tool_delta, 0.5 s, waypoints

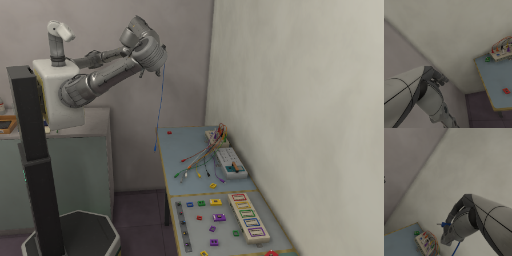R -134 393 1608, 35 90 26, 71 -44 55, 0, tips 18 40 121, 20 60 123, 7 49 68, -11 47 60. L -240 566 1973, 0 100 0, -84 0 -54, 104, tips 9 10 133, 25 -112 135, 7 -113 135, -11 -113 131. Base. Camera 901, 2 42 91, 100 -5 0

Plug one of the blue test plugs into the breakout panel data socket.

R493491680521442484500t499523489i504480488m500500500r500500500 L499499501500500500500 B500500500
